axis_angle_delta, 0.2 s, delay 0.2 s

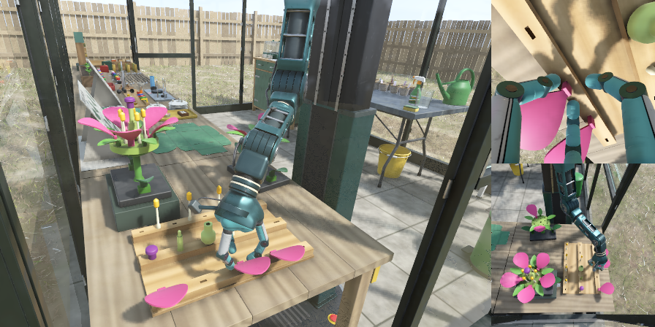R 407 225 55, -1 0 -100, -92 -40 1, 38, tips 0 -28 153, 23 14 153, -23 13 153. Base. Camera 697 649 509, -53 -74 -41, -83 56 4

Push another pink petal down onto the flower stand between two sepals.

position: 0.0 0.5 -1.1; rotation: 0.59 -0.80 -0.06 0.2; gripper: 3.8; thumb: 0.0 0.0 -0.1; index: 0.0 0.0 0.0; middle: 0.0 0.0 0.0
base: 0.0 0.0 0.0
